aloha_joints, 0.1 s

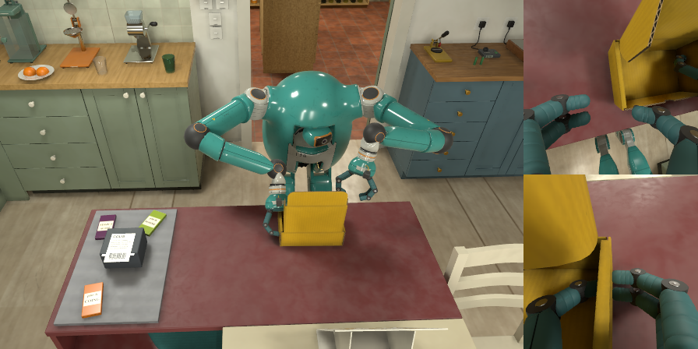R joints 99 67 -90 125 -146 70 7, 556 -166 21, 72 1 -69, 2 -100 0, 5, tips 0 -14 129, 12 8 130, -12 7 130. L joints 92 58 -47 117 -96 91 -23, 482 87 130, 27 -24 -93, -21 -96 19, 48, tips 0 34 129, 12 -32 131, -12 -32 131. Torso joints 434. Base. Camera 1515 -277 1113, -76 4 -64, 5 100 0
[1.610, 1.015, -0.827, 2.035, -1.679, 1.585, -0.408, 0.38, 0.000, 0.034, 0.129, 0.012, -0.032, 0.131, -0.012, -0.032, 0.131, 1.732, 1.171, -1.573, 2.190, -2.540, 1.222, 0.123, 0.04, 0.000, -0.014, 0.129, 0.012, 0.008, 0.130, -0.012, 0.007, 0.130, 0.434, 0.000, 0.000, 0.000]

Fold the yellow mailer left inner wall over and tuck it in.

[1.530, 1.096, -0.761, 2.055, -1.679, 1.469, -0.612, 0.38, 0.000, 0.034, 0.129, 0.012, -0.032, 0.131, -0.012, -0.032, 0.130, 1.722, 1.166, -1.579, 2.188, -2.562, 1.224, 0.130, 0.00, 0.000, -0.006, 0.125, 0.012, 0.002, 0.127, -0.012, 0.002, 0.128, 0.433, 0.000, 0.000, 0.000]
